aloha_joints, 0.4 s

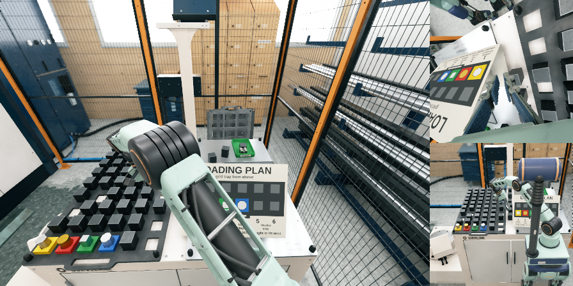R joints -44 49 -5 67 -14 83 48, 488 290 157, -4 -43 -90, 7 90 -43, 14. Torso joints 447. Base. Camera 9 131 705, 84 -4 -54, -5 -100 0
[-0.767, 0.852, -0.091, 1.177, -0.240, 1.440, 0.844, 0.10, 0.447, 0.000, 0.000, 0.000]

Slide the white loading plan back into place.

[-0.750, 0.810, -0.097, 1.253, -0.247, 1.401, 0.832, 0.10, 0.447, 0.000, 0.000, 0.000]
